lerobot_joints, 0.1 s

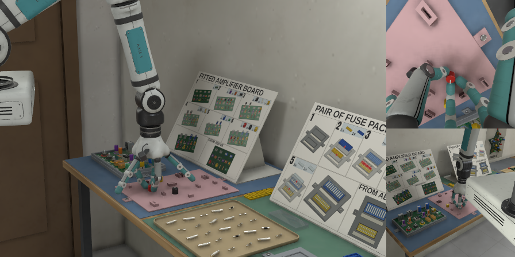R joints -8 47 119 -1 14 -95, 478 55 17, 0 -1 -100, -24 97 -1, 20, tips 0 -17 147, 113 -36 129, 10 15 147, -11 15 147, -113 -37 129. Torso joints 761. Base. Camera 228 -1583 650, 21 94 -27, 98 -22 0
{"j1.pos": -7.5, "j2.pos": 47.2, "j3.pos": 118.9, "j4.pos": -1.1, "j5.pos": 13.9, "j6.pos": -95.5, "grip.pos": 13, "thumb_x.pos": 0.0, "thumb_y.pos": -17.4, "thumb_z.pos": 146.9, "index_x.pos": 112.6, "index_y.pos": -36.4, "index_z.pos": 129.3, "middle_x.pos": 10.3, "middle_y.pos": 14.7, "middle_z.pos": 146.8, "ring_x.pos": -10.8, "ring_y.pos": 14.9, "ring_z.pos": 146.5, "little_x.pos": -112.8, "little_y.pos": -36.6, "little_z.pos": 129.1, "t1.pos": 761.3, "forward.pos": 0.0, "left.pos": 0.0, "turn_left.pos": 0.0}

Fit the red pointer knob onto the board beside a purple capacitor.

{"j1.pos": -7.5, "j2.pos": 47.3, "j3.pos": 118.7, "j4.pos": -1.1, "j5.pos": 14.0, "j6.pos": -95.5, "grip.pos": 0, "thumb_x.pos": 0.0, "thumb_y.pos": -11.4, "thumb_z.pos": 146.9, "index_x.pos": 112.7, "index_y.pos": -36.4, "index_z.pos": 129.2, "middle_x.pos": 7.3, "middle_y.pos": 9.7, "middle_z.pos": 146.8, "ring_x.pos": -7.7, "ring_y.pos": 10.9, "ring_z.pos": 146.5, "little_x.pos": -113.8, "little_y.pos": -37.1, "little_z.pos": 128.3, "t1.pos": 761.3, "forward.pos": 0.2, "left.pos": 0.1, "turn_left.pos": 0.0}
